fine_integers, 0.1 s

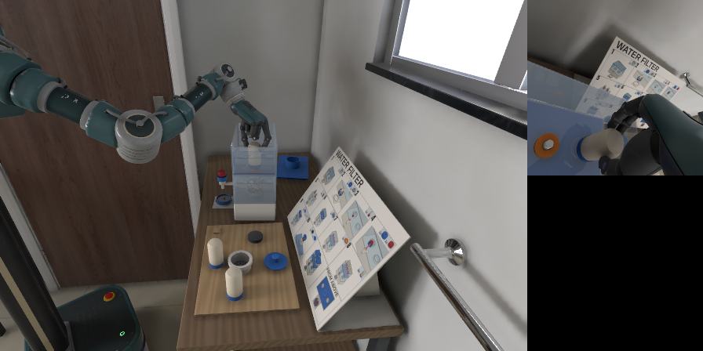R 628 -348 264, -9 -6 -99, 49 -87 0, 36, tips 15 21 125, 24 73 126, 7 72 126, -10 41 57, -22 40 52. Base. Camera 138 -1043 628, 53 70 -49, 80 -60 0
62783,-34804,26365,30046,7896,-1637,3633,1515,2120,12463,2400,7263,12569,659,7243,12571,-982,4090,5726,-2228,4044,5218,0,0,0

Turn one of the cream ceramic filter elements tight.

62757,-34831,26379,27310,14510,-1397,3978,1413,1919,12465,2402,7501,12566,660,7491,12568,-1003,4133,5665,-2195,4062,5185,0,-1,-2
